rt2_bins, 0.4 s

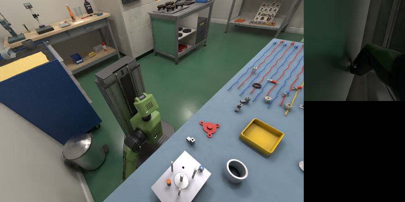R 488 -577 11, 42 -75 -51, 88 48 2, 3, tips 15 34 125, 16 59 127, 7 44 74, -10 40 66. Base. Camera 497 -315 1351, -53 46 -72, 75 65 -13

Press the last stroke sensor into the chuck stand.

0 128 128 128 128 128 128 255 129 134 126 129 121 125 128 128 126 128 128 126 128 128 128
